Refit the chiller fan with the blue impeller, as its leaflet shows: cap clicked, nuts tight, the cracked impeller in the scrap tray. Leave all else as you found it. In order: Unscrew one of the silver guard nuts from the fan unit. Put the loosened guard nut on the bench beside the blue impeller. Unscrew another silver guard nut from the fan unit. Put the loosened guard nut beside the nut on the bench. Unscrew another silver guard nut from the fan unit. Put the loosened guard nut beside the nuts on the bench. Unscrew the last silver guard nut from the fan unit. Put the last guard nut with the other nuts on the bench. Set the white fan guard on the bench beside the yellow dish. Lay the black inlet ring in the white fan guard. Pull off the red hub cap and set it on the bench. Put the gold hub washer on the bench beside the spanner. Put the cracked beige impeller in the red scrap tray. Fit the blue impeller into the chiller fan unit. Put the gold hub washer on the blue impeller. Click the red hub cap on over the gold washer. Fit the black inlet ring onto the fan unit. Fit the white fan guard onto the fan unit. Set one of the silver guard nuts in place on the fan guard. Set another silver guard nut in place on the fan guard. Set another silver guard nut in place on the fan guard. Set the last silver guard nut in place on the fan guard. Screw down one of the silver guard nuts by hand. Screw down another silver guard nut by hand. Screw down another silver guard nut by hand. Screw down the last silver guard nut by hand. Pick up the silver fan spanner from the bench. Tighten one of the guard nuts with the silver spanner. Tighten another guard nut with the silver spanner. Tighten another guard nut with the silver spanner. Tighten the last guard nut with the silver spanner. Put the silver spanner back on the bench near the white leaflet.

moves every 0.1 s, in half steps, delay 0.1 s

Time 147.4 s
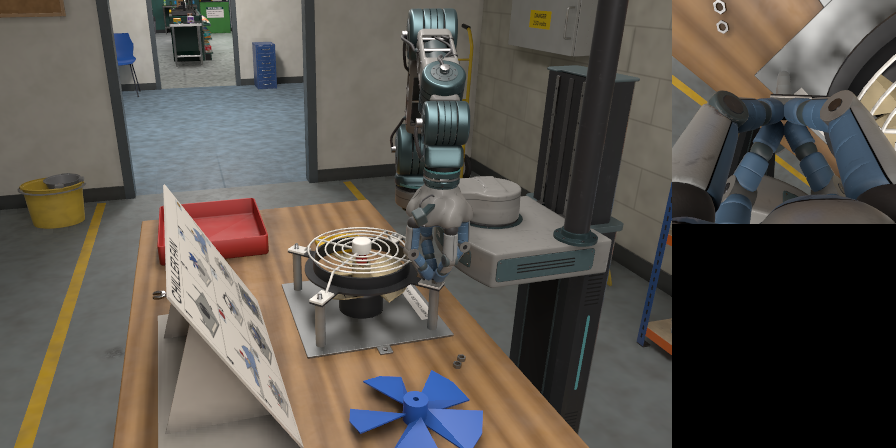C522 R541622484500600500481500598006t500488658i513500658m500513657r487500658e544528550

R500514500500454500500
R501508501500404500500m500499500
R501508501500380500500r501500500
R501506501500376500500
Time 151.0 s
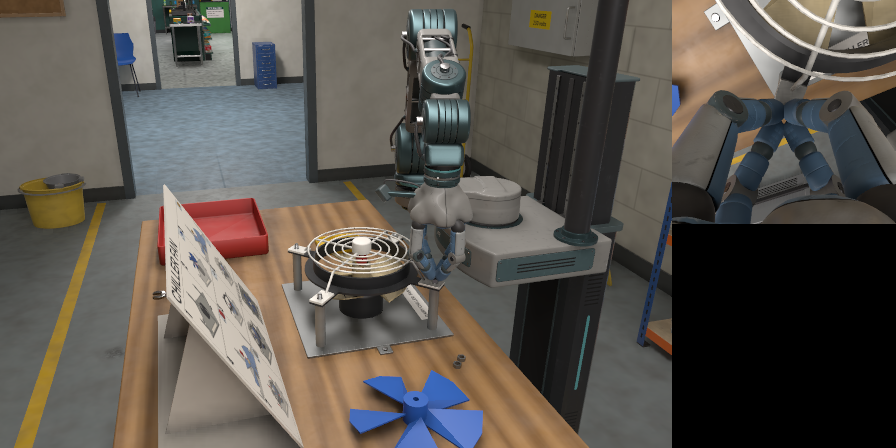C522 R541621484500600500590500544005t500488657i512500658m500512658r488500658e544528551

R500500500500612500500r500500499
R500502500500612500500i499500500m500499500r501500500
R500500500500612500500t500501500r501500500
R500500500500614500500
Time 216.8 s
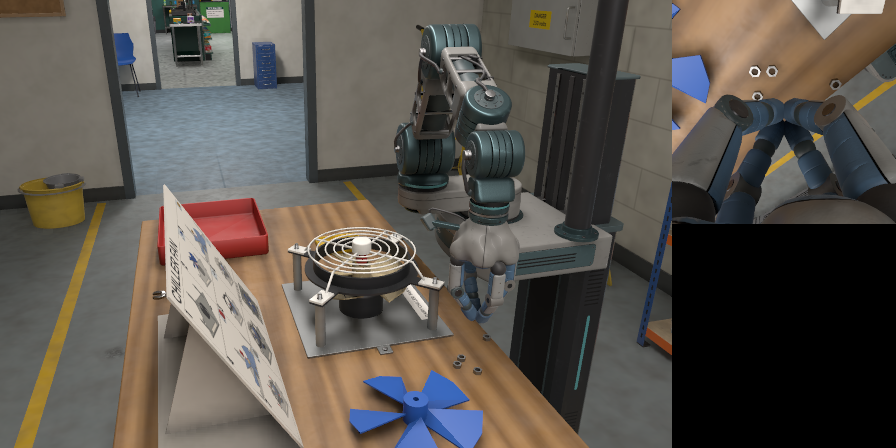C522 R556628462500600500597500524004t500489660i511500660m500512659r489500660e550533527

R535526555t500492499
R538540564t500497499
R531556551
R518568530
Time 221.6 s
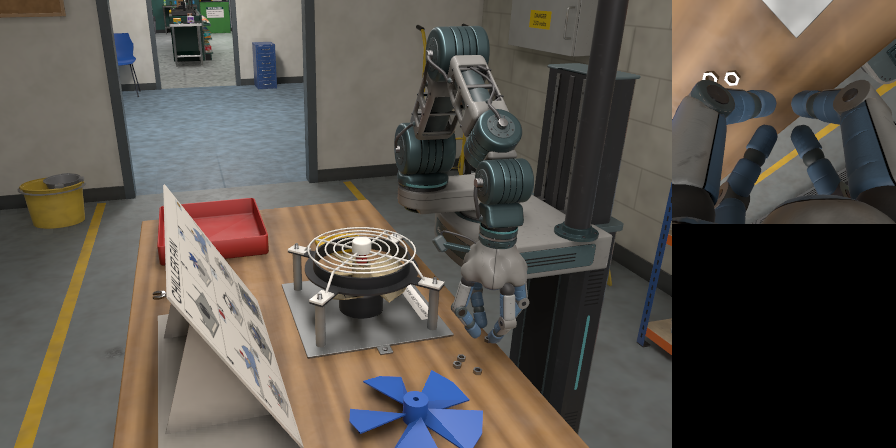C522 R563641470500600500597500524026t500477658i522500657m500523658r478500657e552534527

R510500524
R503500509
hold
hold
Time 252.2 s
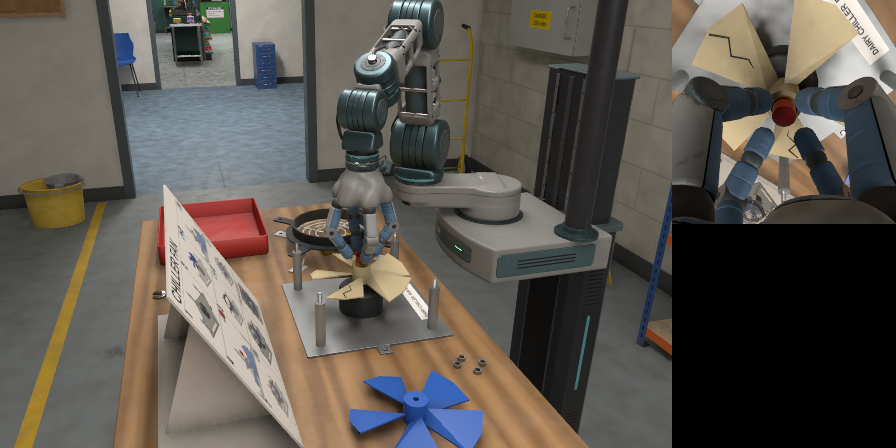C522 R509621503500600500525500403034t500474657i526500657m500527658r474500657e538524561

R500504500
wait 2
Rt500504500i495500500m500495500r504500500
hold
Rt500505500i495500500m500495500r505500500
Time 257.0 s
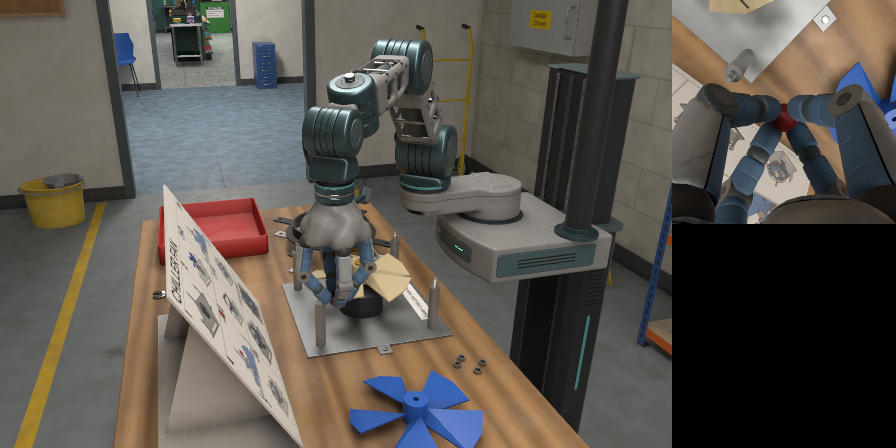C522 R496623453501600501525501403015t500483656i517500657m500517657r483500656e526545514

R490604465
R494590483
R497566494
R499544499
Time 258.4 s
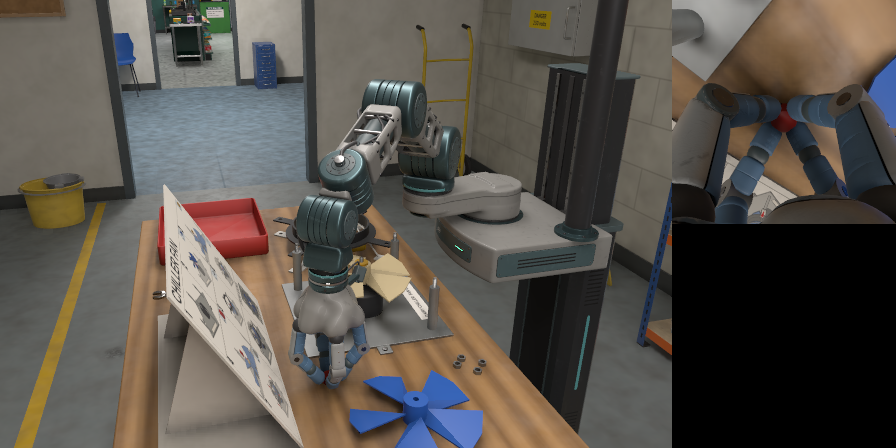C522 R494648447500600500525500403015t500483656i517500657m500517657r483500656e523555507

Ri459499467m501459467r539499469
Ri459499467m501459467r539499469
Ri459499467m501459467r539499469
Rt500514493i477499486m501477486r522499487
Rt500501500i501500500m500501500r501500500
Rt500498500i502500500m500502500r498500500
Rt500496500i504500500m500504500r496500500
hold
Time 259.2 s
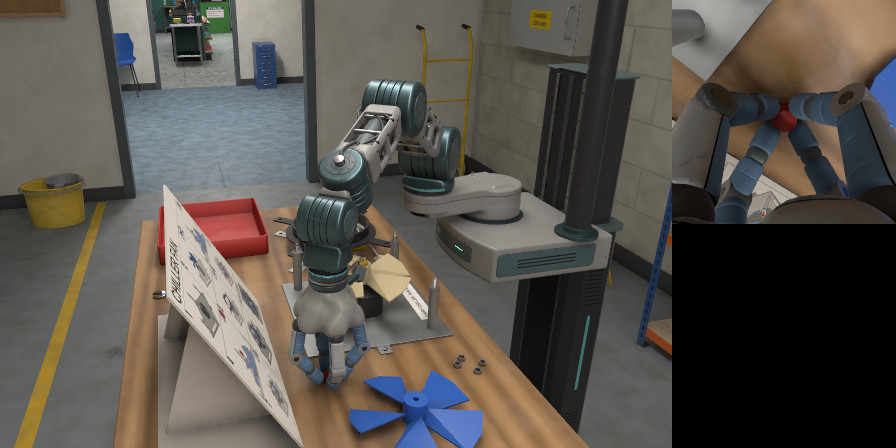C522 R494648447500600500525500403020t500481657i520500657m500519657r481500657e523555507

hold
hold
Rm500502500
R500486500
R500460500
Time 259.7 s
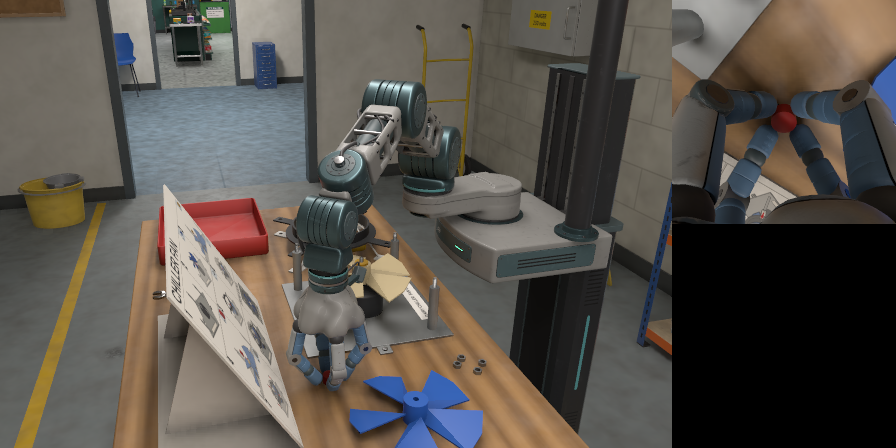C522 R494647447500600500525500403025t500478657i522500657m500522657r479500657e523554507

R501428504t500499500i502500500m500502500r498500500
R503402514
R507390533t500498501r498500501
R512390552r498500501
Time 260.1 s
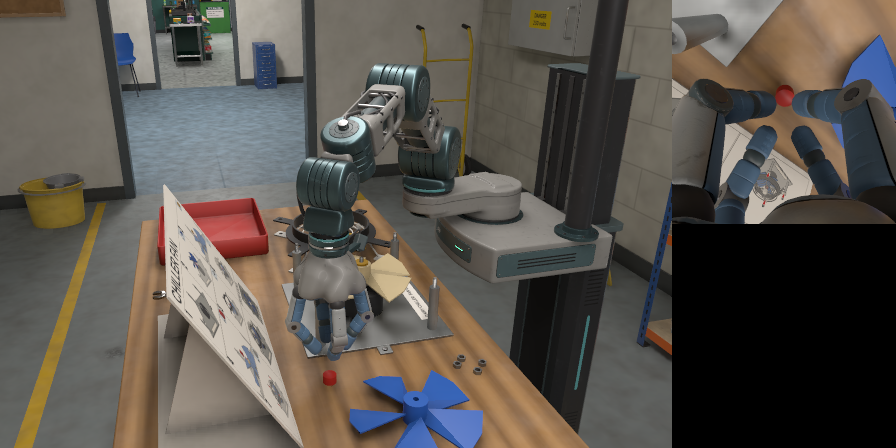C522 R495631449500600500525500403027t500477657i523500657m500523657r477500657e525548510

R519400574i501500501m500501501
R523416592
R528434605i501500500e520448606
R532452615
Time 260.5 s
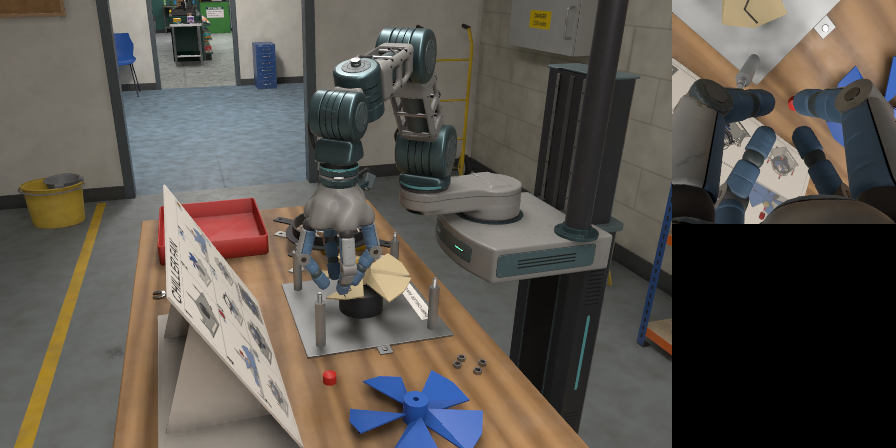C522 R499611465499600499525499403029t500476657i524500658m500524658r476500658e530535527

R533472622
R534490623
R532512615
R525534599
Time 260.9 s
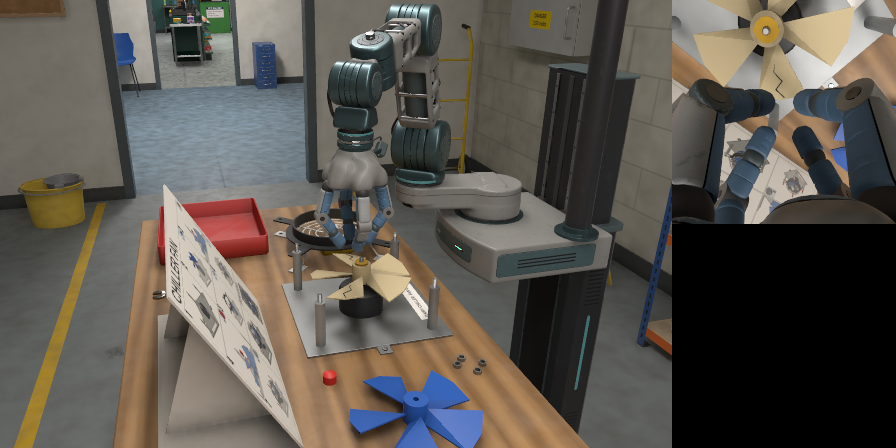C522 R507607493499600499524499403029t500476657i525500657m500525658r476500658e537524557

R518546569
R510550538
R504540516
hold
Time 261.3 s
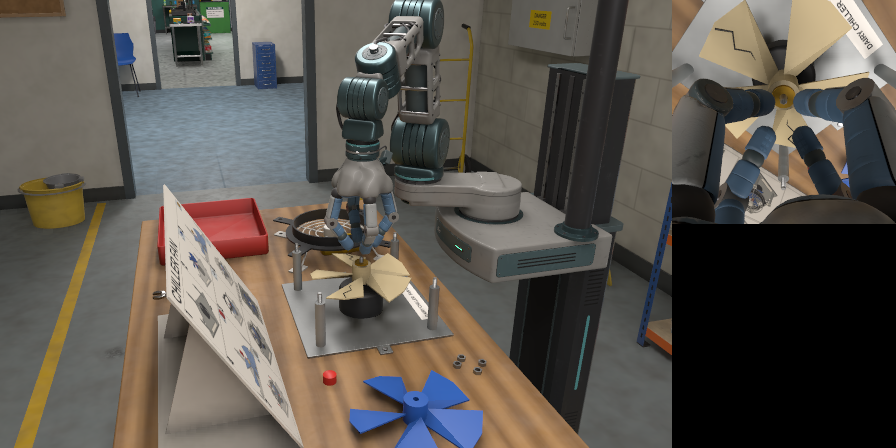C522 R509617503500600500525500403029t500476657i525500657m500525658r476500658e538524563

R501504501
hold
hold
R500514500
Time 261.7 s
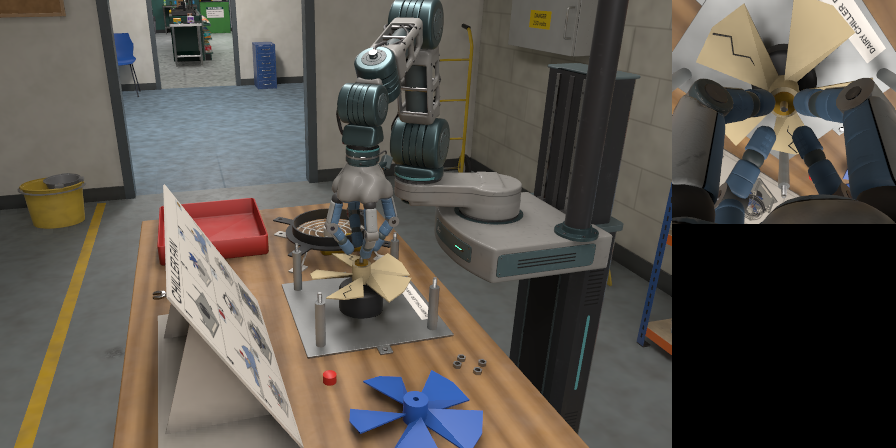C522 R509617503500600500525500403029t500476657i525500657m500525658r476500658e538524563

R500526500
R500528500
R500524500
R500514500
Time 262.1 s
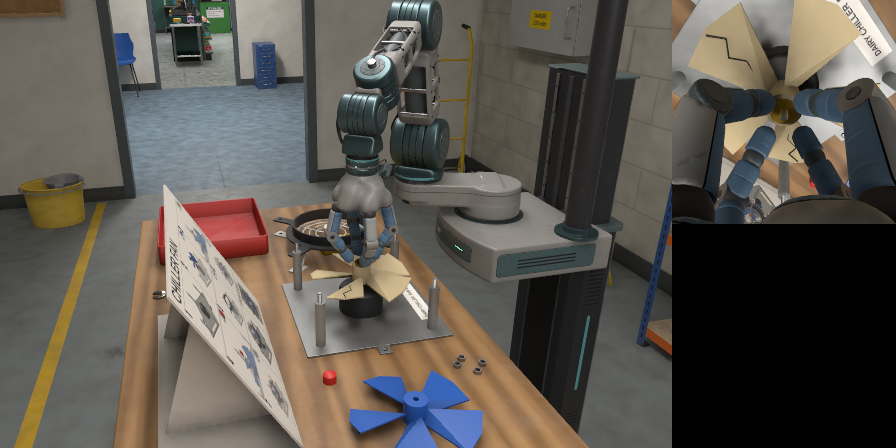C522 R509623503500600500525500403029t500476657i525500657m500525658r476500658e537524560

R500504500
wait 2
Rt500505500i496500500m500494499r505500500
hold
Rt500505500i496500500m500494500r505500500
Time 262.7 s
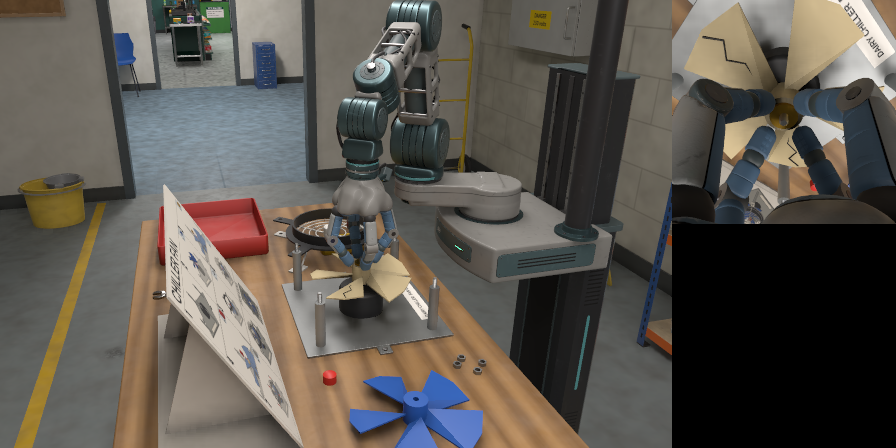C522 R509623503500600500525500403028t500477658i524500657m500524658r476500658e537524560

Rt500505500i496500500m500495500r505500500
Rt500501500i496500500m500501500r505500500
Ri496500501m500501500r501500500
Ri495500500
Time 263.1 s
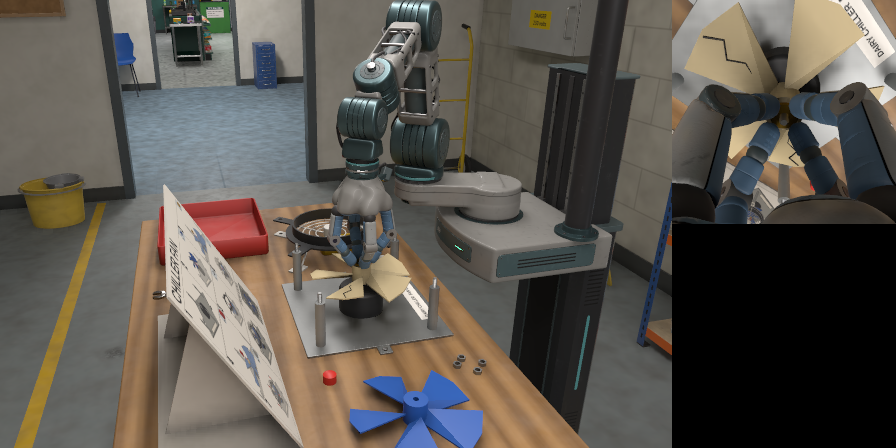C522 R509623503500600500525500403018t500481658i519500657m500519658r481500658e537524560

Rt500506498i495500497m500492497r508500496
Rt500507497i494500496m500490496r510500495
hold
Ri495500497r507500497
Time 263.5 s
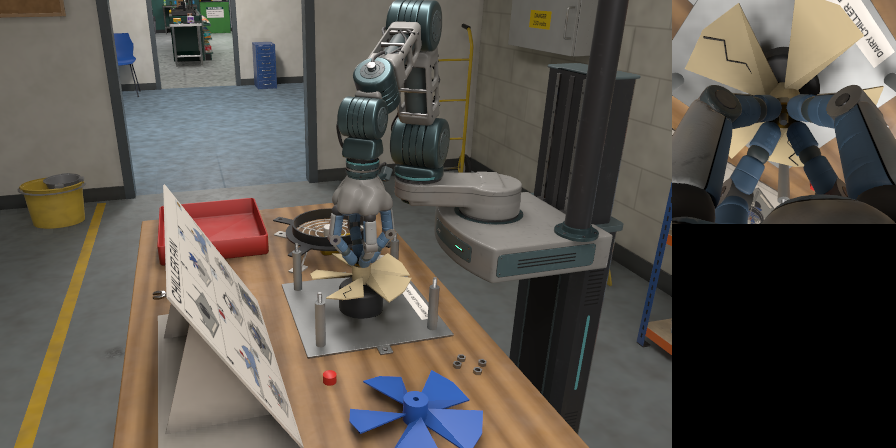C522 R509623503500600500525500403008t500486656i515500656m500514655r487500656e537524560

Rt500503499i496500498m500495498r506500498
Ri495500497m500494497r507500497
Rt500504498i493500496m500493496r508500496
Rt500505497i492500496m500491495r509500495
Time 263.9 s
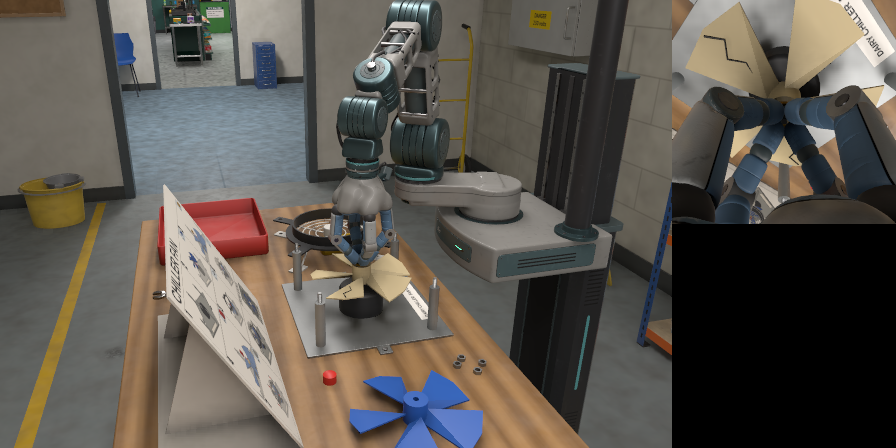C522 R509623503500600500525500403007t500487656i514500655m500513655r487500656e537524560

hold
R500498500t500507497i490500495m500489494r511500494
R500492500t500507496i489500494m500488493r512500493
R500488500t500507497i490500495m500489494r512500494
R500486500t500505498i492500496m500492496r509500495
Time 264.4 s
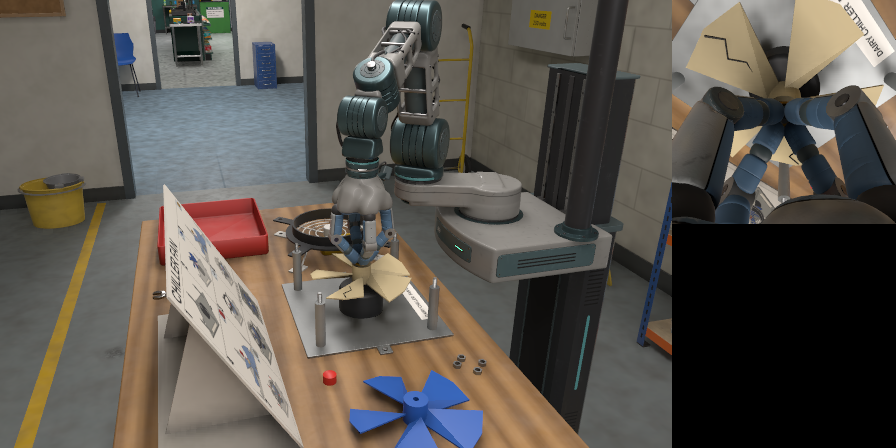C522 R509622503500600500525500403007t500487656i514500655m500513655r487500656e537524561

R500486500
R500486500
R500486500
R499484501
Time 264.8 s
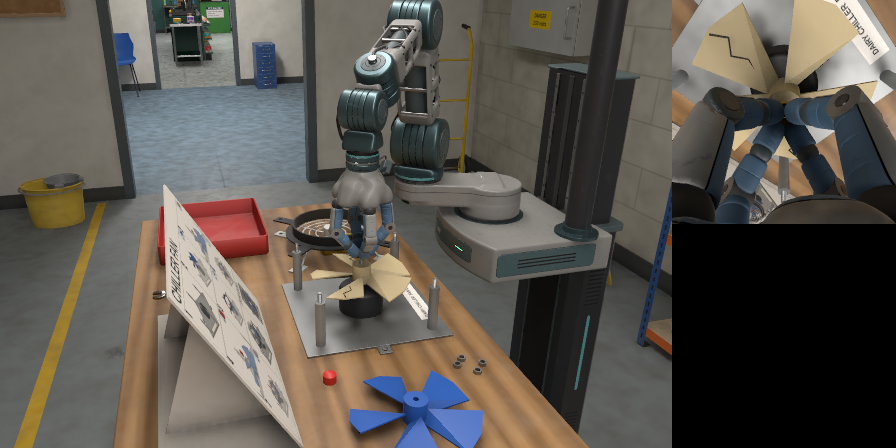C522 R509619503500600500525500403007t500487656i514500655m500513655r487500656e538524562

R494478503
R489470508
R469462520
R446458534
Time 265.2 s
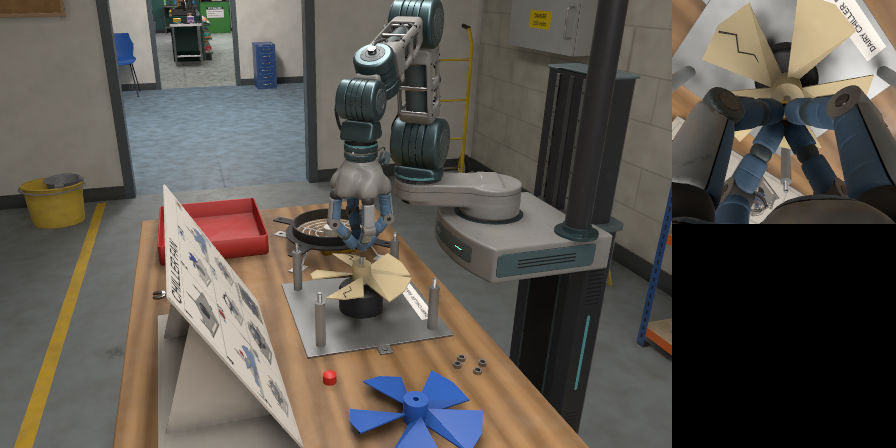C522 R507613504500600500525500403007t500487656i514500655m500513655r487500656e538523565

R420464550
R402478560t500506497i491500495m500490495r511500494
R393498566t500507496i489500494m500488494r512500493
R395516567t500508495i487500493m500486492r514500492
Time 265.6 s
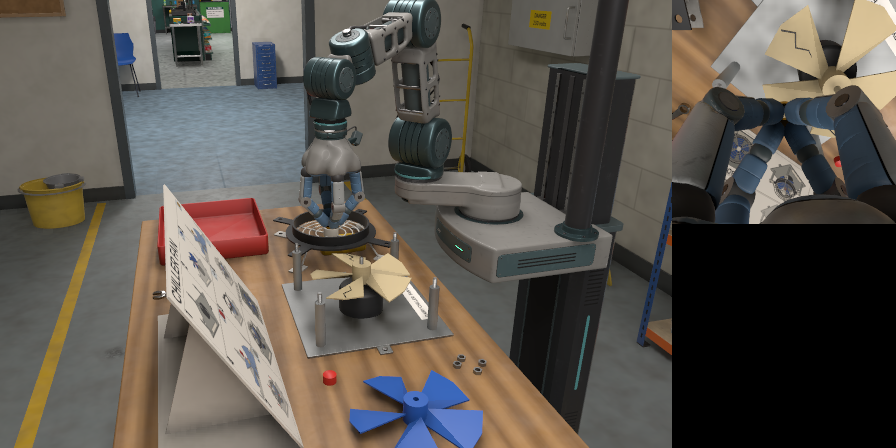C522 R490607515500600500525500403007t500487656i514500655m500513655r487500656e534524568

R398534564
R402550560
R412570553
R425588546
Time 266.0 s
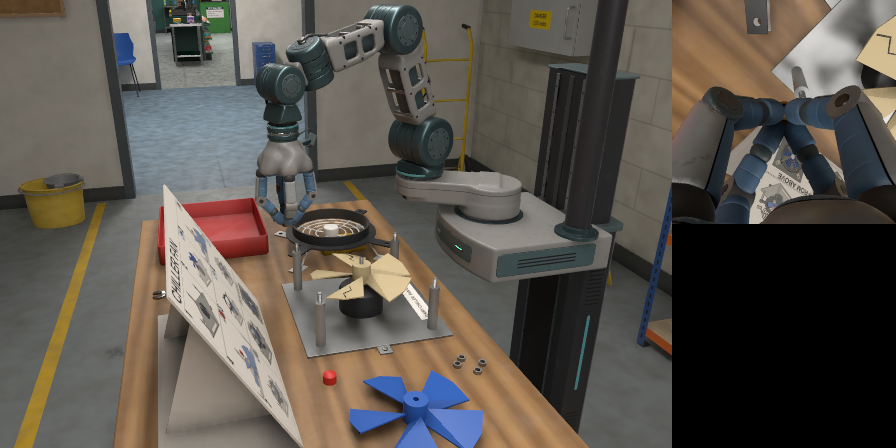C522 R468615529501600500525500403007t500487656i514500655m500513655r488500656e522529568

R443600536
R460606525
R479598513
R490582504e470534493
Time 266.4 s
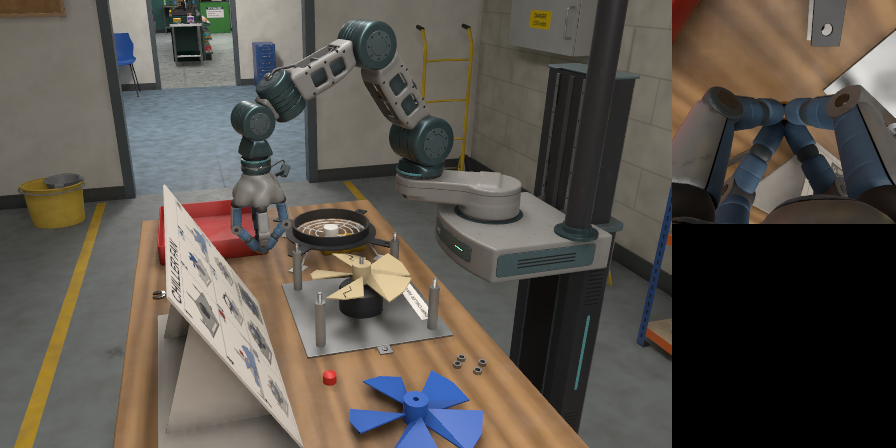C522 R457636536501600500525500403007t500487656i514500655m500513655r488500656e510536565

R497558500
R500538500
R501520499
Rt500505498i492500496m500492496r509500495
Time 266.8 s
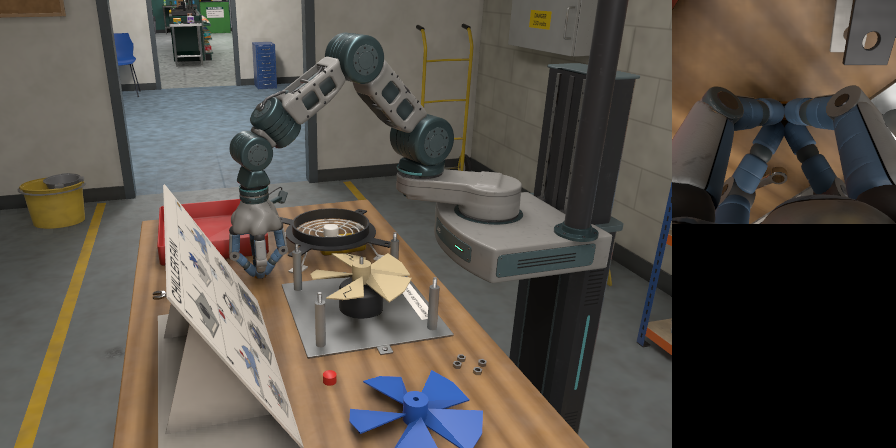C522 R456648536500600500525500403007t500487656i514500655m500513655r488500656e507541564

hold
hold
Ri493500497
Rt500498499i499500498m500499498r501500498
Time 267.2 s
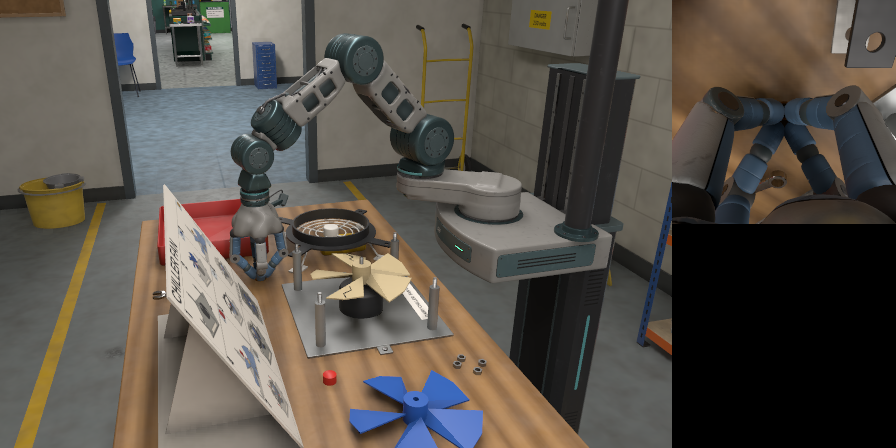C522 R456648536500600500525500403007t500487656i514500655m500513655r487500656e507540564

Rt500487501i512500501m500512501r488500501
Rt500479502i520500502m500521502r478500502
Rt500481502i520500503m500521503r478500503
hold
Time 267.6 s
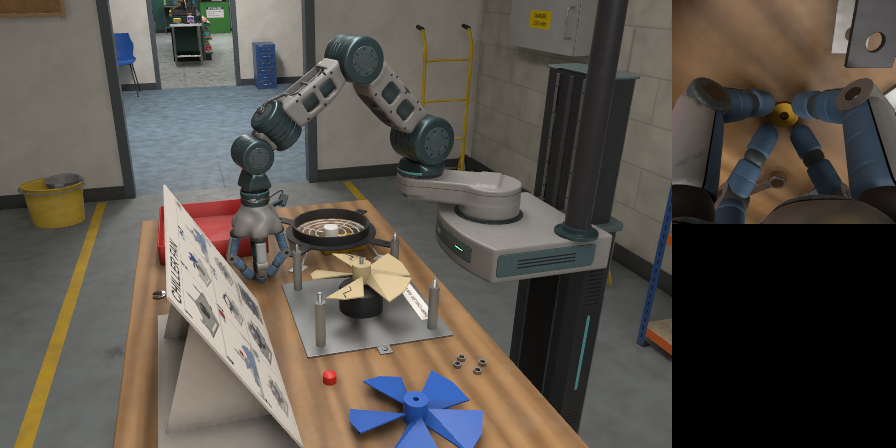C522 R456648536500600500525500403041t500469657i529500657m500529657r471500657e507540564

Rr494500500
Rm500503500
R500496500
R500472500
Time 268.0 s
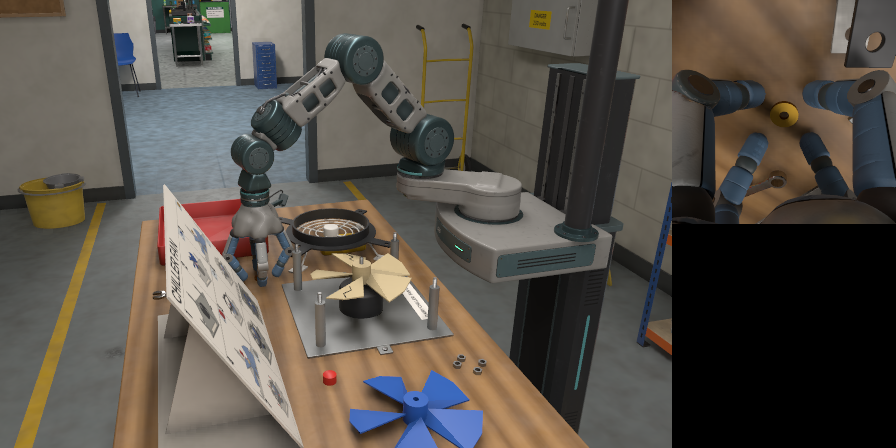C522 R456648536500600500525500403051t500465657i535500658m500535658r465500657e507540564

R501442499
R511408494
R523386486
R541382473
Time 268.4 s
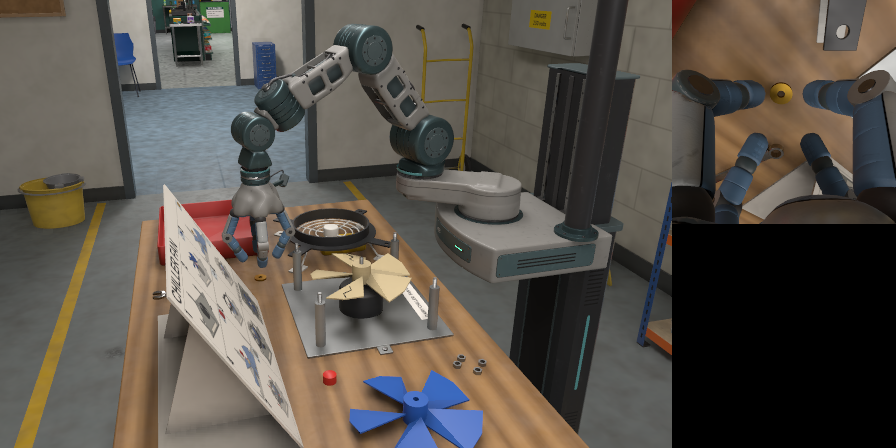C522 R457633535500600500525500403052t500465657i535500658m500536658r465500657e512536566

R558388462
R577404452
R591422444500500497500
R602446436
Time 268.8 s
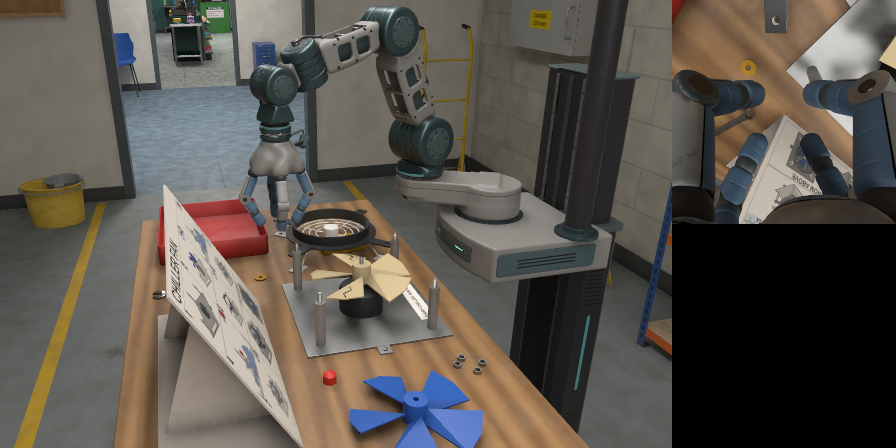C522 R471611527499600500524500403052t500465657i535500658m500536658r465500657e525527569

R611466430
R614488427
R612506429
R599530438
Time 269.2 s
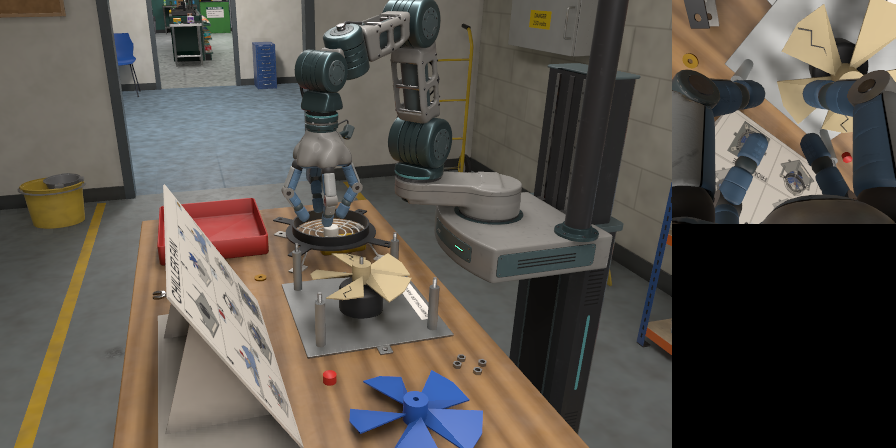C522 R497605510499600500524500403052t500465657i535500658m500536658r465500657e538523568

R582546450
R553554468
R524550485
R507532496
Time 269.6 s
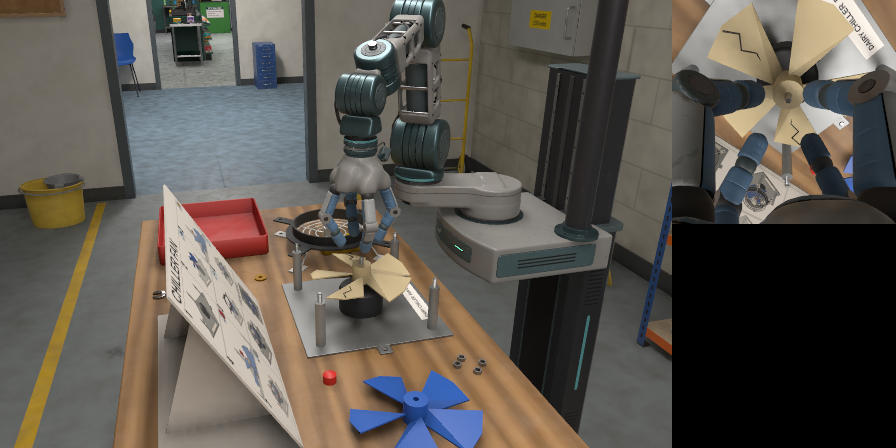C522 R509614503500600500524500403052t500465657i535500658m500536658r465500657e539523564

hold
R501500501
hold
hold
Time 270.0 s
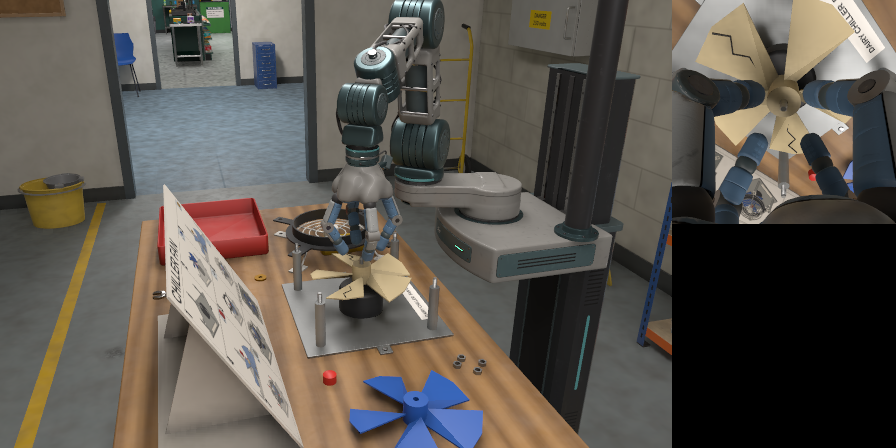C522 R509617503500600500524500403052t500465657i535500658m500536658r465500657e539523562

R500522500
R500542500
R500546500
R500536500
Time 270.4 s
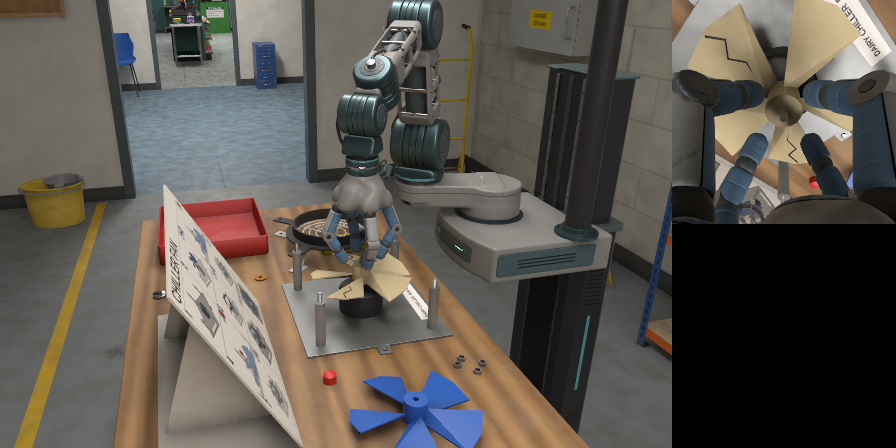C522 R509623503500600500524500403052t500465657i535500658m500536658r465500657e538524561

R499520501
hold
R500500500
hold
hold
